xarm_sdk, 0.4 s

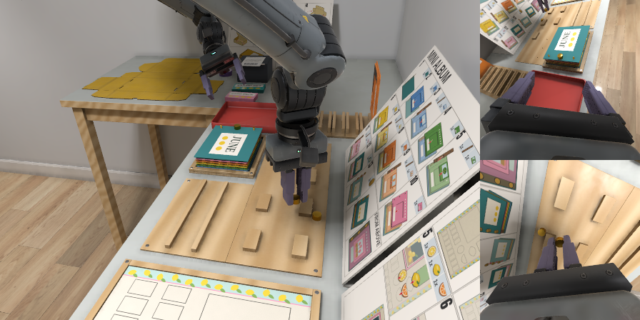R 254 -419 56, 0 0 -100, -98 18 0, 17. L 324 57 107, -14 -82 -55, -82 41 -40, 94. Base. Camera -50 -876 463, 34 79 -52, 90 -43 -5
right.set_servo_cartesian([254.0, -419.0, 56.2, -179.7, -0.1, -100.3])
right.set_gripper_position(151)
left.set_servo_cartesian([324.5, 57.0, 106.7, -143.9, -46.7, -144.4])
left.set_gripper_position(850)
base.move(0.0, 0.0, 0.0)

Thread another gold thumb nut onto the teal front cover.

right.set_servo_cartesian([256.0, -351.8, 65.6, -179.7, 0.0, -58.0])
right.set_gripper_position(89)
left.set_servo_cartesian([324.6, 57.2, 106.9, -144.0, -46.7, -144.3])
base.move(0.0, -0.1, 0.0)
